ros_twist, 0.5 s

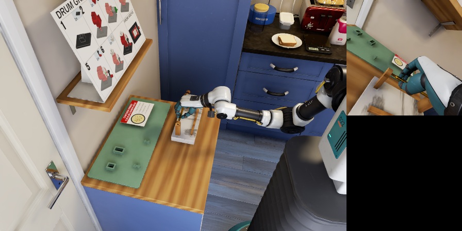R 528 -369 108, 39 -6 -92, 91 -13 39, 5, tips 15 34 124, 23 54 125, 7 55 125, -10 43 56, -22 42 51. Base. Camera 469 524 979, 7 -71 -70, -99 -10 0

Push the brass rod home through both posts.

twist: {linear: {x: 0.004, y: 0.023, z: 0.000}, angular: {x: 0.00, y: 0.00, z: 0.00}}
gripper: {position: 0.000}
thumb: {thumb_x: 0.000, thumb_y: 0.000, thumb_z: 0.000}
index: {index_x: 0.000, index_y: 0.000, index_z: 0.000}
middle: {middle_x: 0.000, middle_y: 0.000, middle_z: 0.000}
ring: {ring_x: 0.000, ring_y: 0.000, ring_z: 0.000}
little: {little_x: 0.000, little_y: 0.000, little_z: 0.000}
cmd_vel: {linear: {x: 0.000, y: 0.000}, angular: {z: 0.000}}
